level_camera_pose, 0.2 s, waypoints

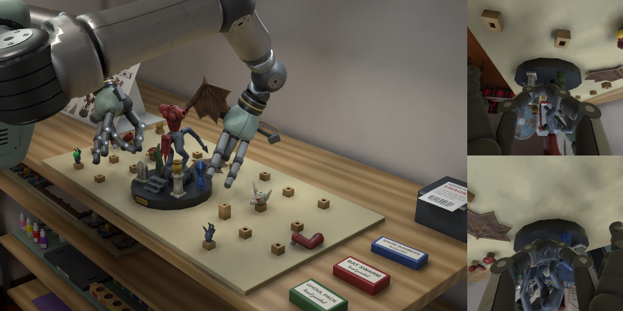R -39 564 1299, -49 87 -4, 8 0 -100, 0, tips 0 -9 145, 23 90 138, 0 5 146, -23 93 137. L -232 546 1357, 46 77 -44, 69 0 72, 0, tips 0 10 144, 23 -91 138, 0 -5 146, -23 -91 138. Base. Camera 638, 0 39 92, 100 0 0
R490641575451587496508500400000t500500500i500500500m500500500r500500500 L442636589546577456569500572000t500500500i500500500m500500500r500500500 B500500500

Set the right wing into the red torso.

Rt500502499m500497498r500502498 L442633591548577458566500575000t500498499m500504498
